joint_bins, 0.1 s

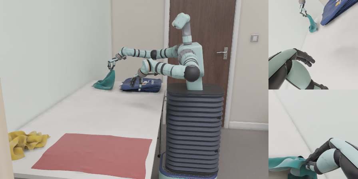R joints 69 52 -44 73 82 -61 27, 694 -226 974, 18 7 -98, 91 36 19, 0, tips 12 31 105, 18 40 105, 3 39 106. L joints -13 82 19 132 101 -58 3, 384 321 955, 17 0 -99, -70 71 -12, 62, tips 12 -2 104, 17 -77 105, 3 -76 106. Torso joints 227. Base. Camera 147 1897 1359, 15 -96 -25, -99 -16 0

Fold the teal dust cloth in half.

132 127 129 130 126 127 133 0 128 128 128 128 128 128 128 128 128 128 128 128 128 128 128 128 196 128 128 128 128 128 128 128 128 128 128 128 128 128
